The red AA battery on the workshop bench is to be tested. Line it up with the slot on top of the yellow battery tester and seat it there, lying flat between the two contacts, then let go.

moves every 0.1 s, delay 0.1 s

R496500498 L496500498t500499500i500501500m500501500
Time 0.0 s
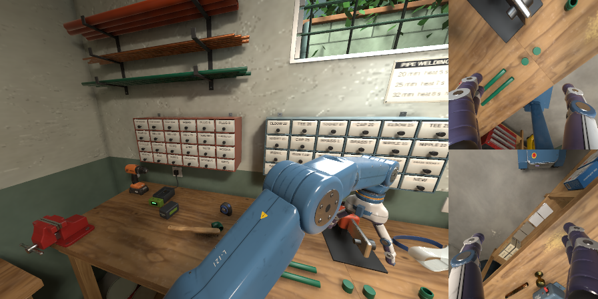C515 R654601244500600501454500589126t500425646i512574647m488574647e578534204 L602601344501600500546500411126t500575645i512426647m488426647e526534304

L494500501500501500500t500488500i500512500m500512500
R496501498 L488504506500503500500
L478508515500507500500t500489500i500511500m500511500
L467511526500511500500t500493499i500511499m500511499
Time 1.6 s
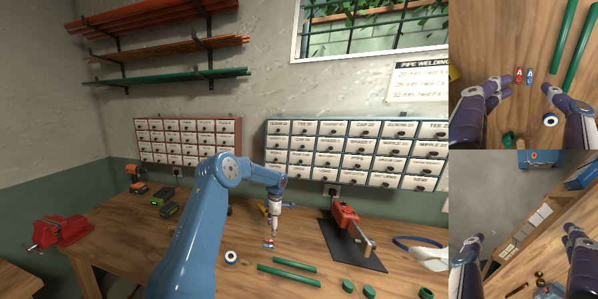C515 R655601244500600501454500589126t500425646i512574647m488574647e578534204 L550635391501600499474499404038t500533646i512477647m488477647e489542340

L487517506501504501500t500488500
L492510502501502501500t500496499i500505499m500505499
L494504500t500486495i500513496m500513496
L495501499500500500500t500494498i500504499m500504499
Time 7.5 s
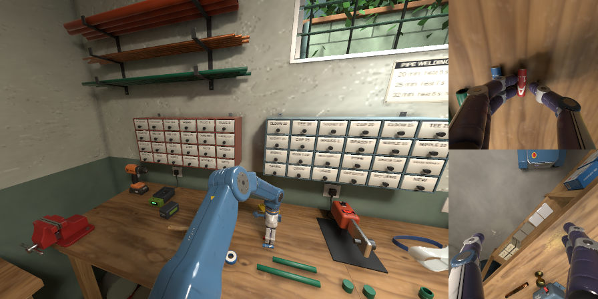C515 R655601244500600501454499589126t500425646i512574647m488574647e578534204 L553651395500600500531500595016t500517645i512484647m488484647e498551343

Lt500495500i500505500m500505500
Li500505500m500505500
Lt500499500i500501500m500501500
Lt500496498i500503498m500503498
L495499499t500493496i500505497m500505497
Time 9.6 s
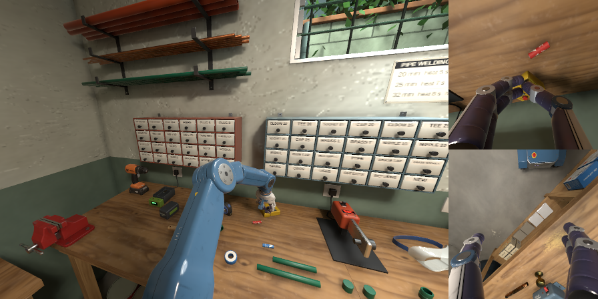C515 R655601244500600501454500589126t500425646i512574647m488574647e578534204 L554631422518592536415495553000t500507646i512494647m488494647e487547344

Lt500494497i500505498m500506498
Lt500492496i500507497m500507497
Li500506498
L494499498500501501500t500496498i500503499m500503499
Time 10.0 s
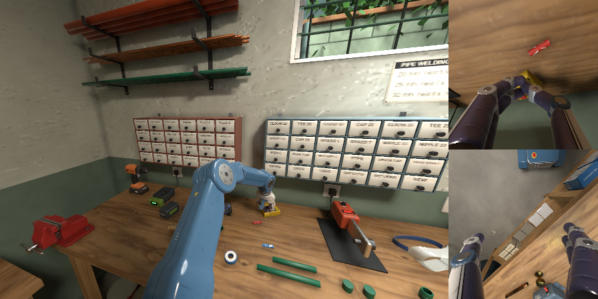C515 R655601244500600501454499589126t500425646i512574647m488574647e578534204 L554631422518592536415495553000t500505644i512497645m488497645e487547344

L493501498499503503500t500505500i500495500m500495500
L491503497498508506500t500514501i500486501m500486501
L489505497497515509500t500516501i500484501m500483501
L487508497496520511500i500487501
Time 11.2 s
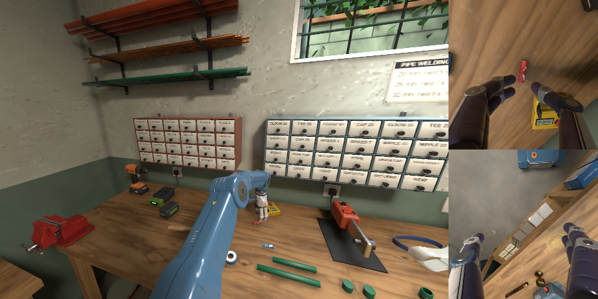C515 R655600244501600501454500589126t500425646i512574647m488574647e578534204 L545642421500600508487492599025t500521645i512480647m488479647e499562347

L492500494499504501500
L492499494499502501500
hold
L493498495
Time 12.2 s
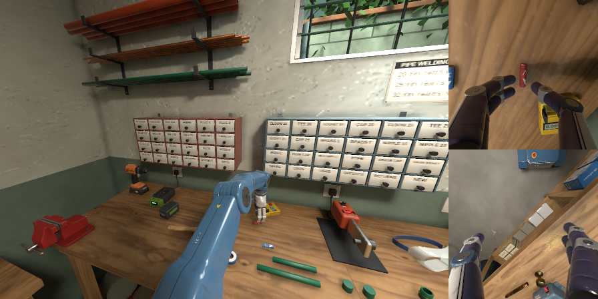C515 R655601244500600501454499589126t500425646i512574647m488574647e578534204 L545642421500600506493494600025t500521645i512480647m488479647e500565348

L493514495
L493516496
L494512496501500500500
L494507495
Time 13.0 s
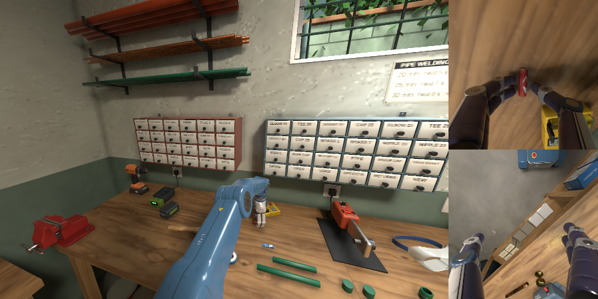C515 R655601244500600501454499589126t500425646i512574647m488574647e578535204 L544651422500600507493493600024t500521645i512480646m488480646e501568349

hold
Lt500496501i500504501m500504501
Lt500496500
Lt500495500i500505500m500504500
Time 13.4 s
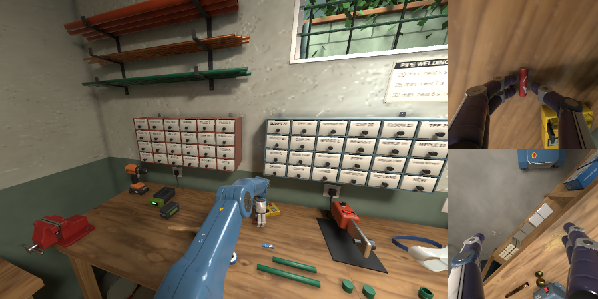C515 R655601244500600501454499589126t500425646i512574647m488574647e578535205 L545650422499600507493493599020t500519646i512482647m488482647e501568349

Lt500494500i500506500m500506500
Li500506500m500506500
Lt500495500i500505500
Lt500499500i500501500m500501500
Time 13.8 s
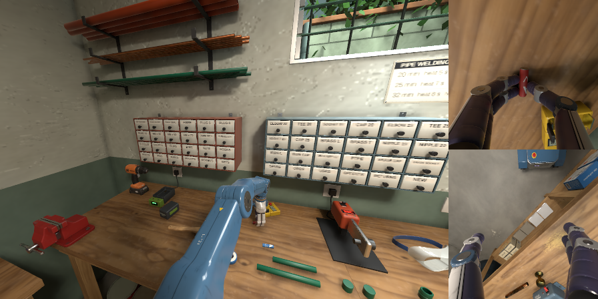C515 R655601244500600501454499589126t500425646i512574647m488574647e578535205 L545650422499600507493493599011t500515646i512487647m488486647e501568349

Lt500495498i500503499m500502499
Lt500492496i500505497m500505497
Lt500490496i500507497m500507497
Lt500491496
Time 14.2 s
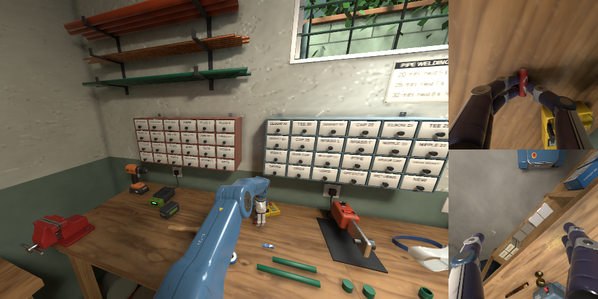C515 R655601244500600501454499589126t500425646i512574647m488574647e578535204 L544651421499600507493493599009t500513645i512487646m488487646e501568348

Li500507498
hold
hold
L493493496501496499500
L494485496503492498500
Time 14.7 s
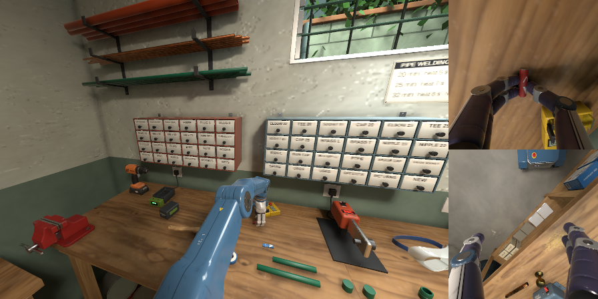C515 R655601244500600501454499589126t500425646i512574647m488574647e578534204 L544650421500600508491492599009t500513645i512487647m488487646e501567348

L494473497505487497500
L494463497506481495500
L495462500507475492500
L497467505508470490500
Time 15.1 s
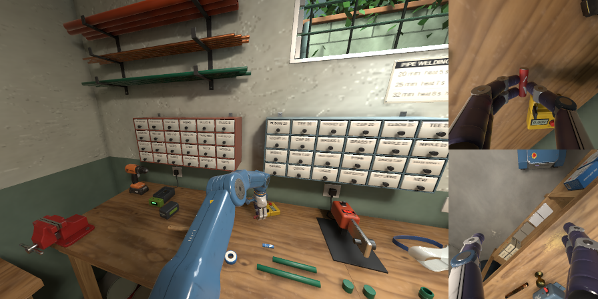C515 R655601244500600501454499589126t500425646i512574647m488574647e578535204 L545637423505598517464486592009t500513645i512487647m488487646e493556347

L499481510507468488500
L502492513507467487500
L503497514507468486500
L503499513506468484500
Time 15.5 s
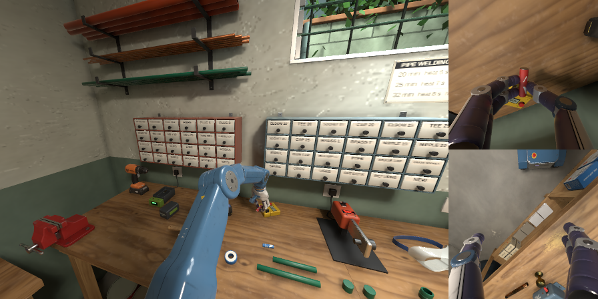C515 R655601244500600501454500589126t500425646i512574647m488574647e578534204 L548632429513594531423489563009t500513645i512487647m488487646e490553346

L502499513505468482500
L501499513505469481500
L502500514504471480500
L503501514504473480500
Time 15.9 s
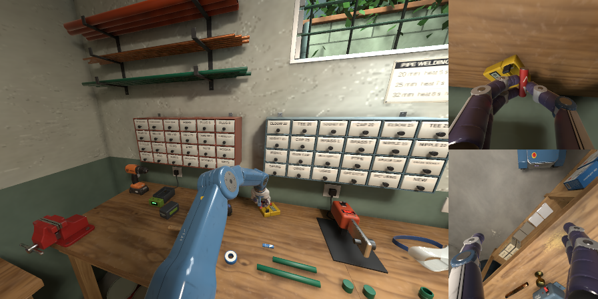C515 R655601244500600501454499589126t500425646i512574647m488574647e578534204 L552632437521587545403512522009t500513645i512487647m488487646e490554347

L503504512503478484500
L501507509501485489500
L500505505501492493500
L497503501501496496500
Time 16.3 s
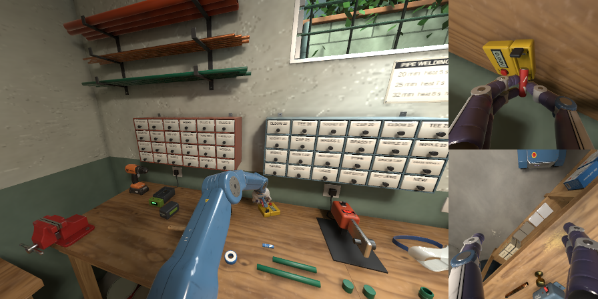C515 R655601244500600501454499589126t500425646i512574647m488574647e578534204 L555635444525581552405530499009t500513645i512487647m488487646e493558348

L495501498
L494499496501499499500
L494498496501499500500
hold
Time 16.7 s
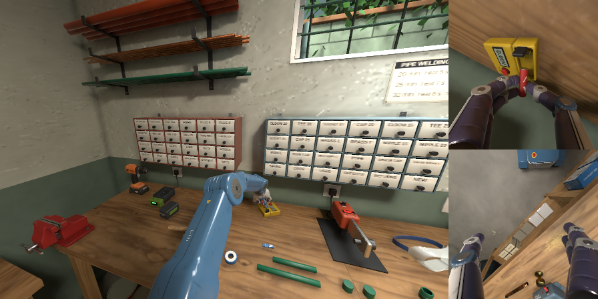C515 R655601244500600501454499589126t500425646i512574647m488574647e578534204 L555636444526581553405532498009t500513645i512487647m488487646e493559348

hold
L494498495
L494499495500499500500
L494501495
L495504494
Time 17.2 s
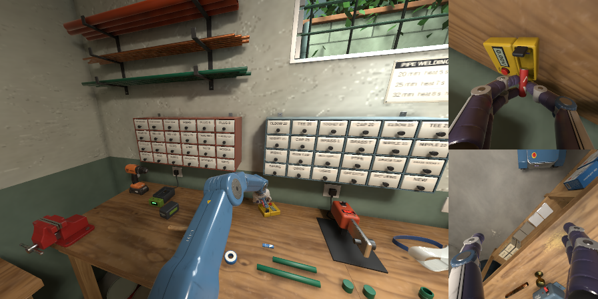C515 R655601244500600501454500589126t500425646i512574647m488574647e578534204 L556636444526581553405532498009t500513645i512487647m488487646e494560348

L496507494
L497508494
L497507494501499499500
L496507494
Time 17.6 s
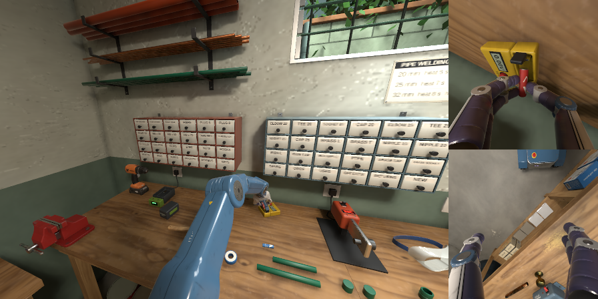C515 R655601244500600501454500589126t500425646i512574647m488574647e578534204 L557640444526581553405532498009t500513645i512487647m488487646e495561348

L495505494
L495502494
L495500495
hold
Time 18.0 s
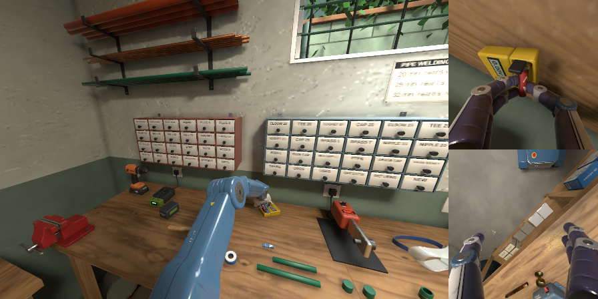C515 R655601244500600501454499589126t500425646i512574647m488574647e578534204 L557643443527580554406533498009t500513645i512487647m488486646e496562349

hold
hold
Lt500501500i500497499m500497499
Li500494502m500494502
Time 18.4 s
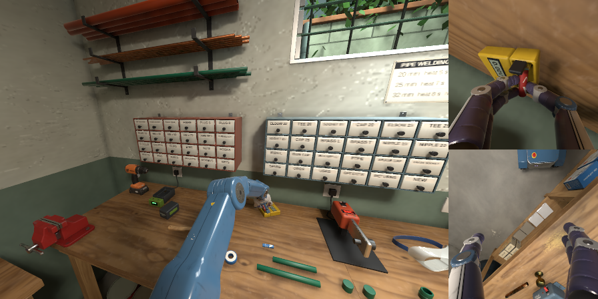C515 R655601244500600501454499589126t500425646i512574647m488574647e578534204 L557643443527580554406533498010t500513645i512486647m488486646e496562349

Li500493502m500493502
Li500493502m500493502
Lt500501501i500494501m500494501
Li500495501
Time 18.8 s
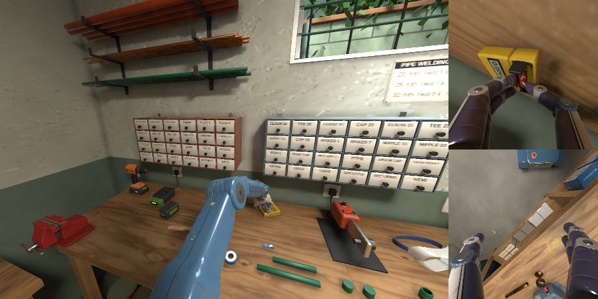C515 R655601244500600501454499589126t500425646i512574647m488574647e578534204 L557643443527580554406533498017t500513645i512479648m488479648e496562349

Li500495500m500495500
Li500495500m500496500
Li500496500m500496500
Li500495500m500495500
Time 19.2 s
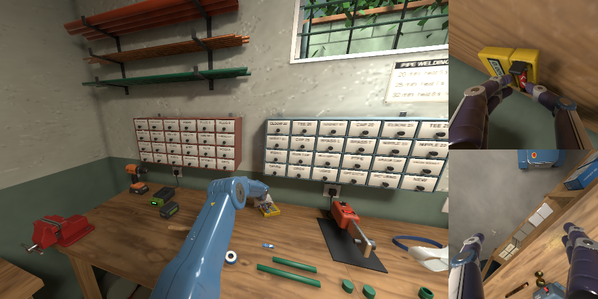C515 R655601244500600501454499589126t500425646i512574647m488574647e578534204 L557643443527580554406533498022t500512645i512473649m488473648e496562349

Li500495500m500495500
Li500495500m500495500
L494498495i500495500m500495500
L494493495i500495500m500495500
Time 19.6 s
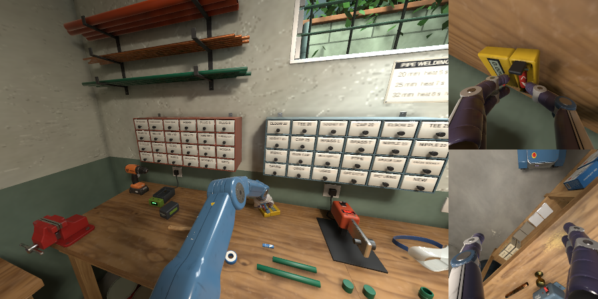C515 R655601244500600501454499589126t500425646i512574647m488574647e578534204 L557643443527580554406533498027t500512645i512468649m488468648e496562349

L493486495i500495500m500495500
L491476491i500495500m500495500
L488468485m500495500
L486464481500499500500i500496499m500495499
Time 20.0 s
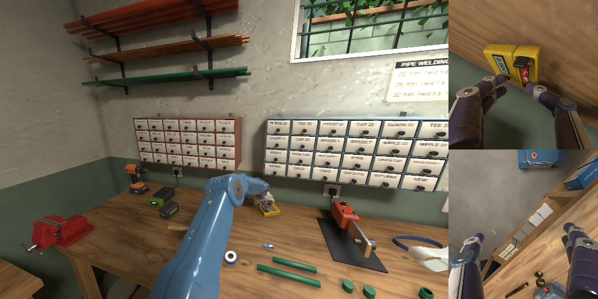C515 R655601244500600501454500589126t500425646i512574647m488574647e578534204 L557636441527580554406533498033t500513646i512463649m488463648e490555347

L485465480i500496499m500496499
L487473484i500496499m500496499
L489483489i500495500m500495500
L492493493i500495500m500495500
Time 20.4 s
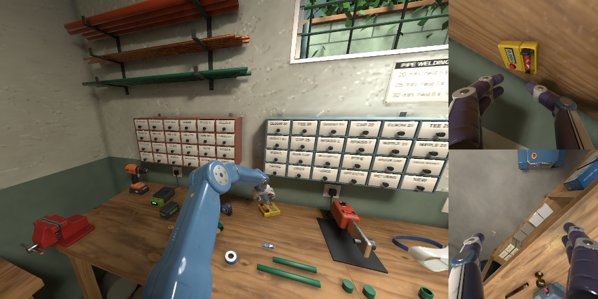C515 R655601244500600501454500589126t500425646i512574647m488574647e578535204 L554623436527580554406533498038t500514646i512459648m488458648e482548346

Li500495499m500495499
Li500496499m500496499
Li500496499m500496499
hold
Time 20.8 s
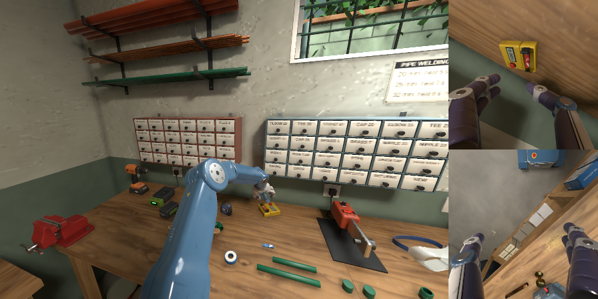C515 R655601244500600501454500589126t500425646i512574647m488574647e578534204 L553622435527580554406533498043t500514646i512453647m488453647e481548346

hold
hold
hold
hold
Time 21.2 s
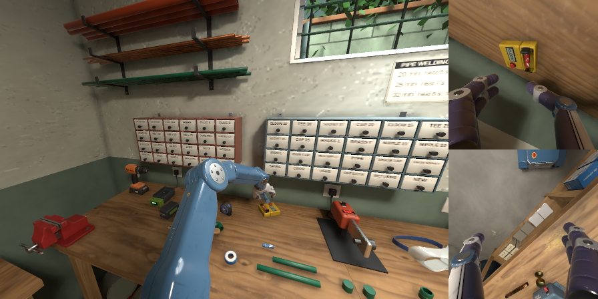C515 R655601244500600501454500589126t500425646i512574647m488574647e578534204 L553622435527580554406533498045t500514646i512452647m488451647e481548346

hold
hold
hold
hold
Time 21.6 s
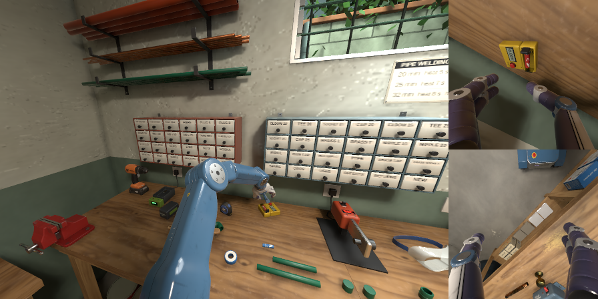C515 R655601244500600501454499589126t500425646i512574647m488574647e578534204 L553622435527580554406533498045t500514646i512452647m488451647e481548346

done
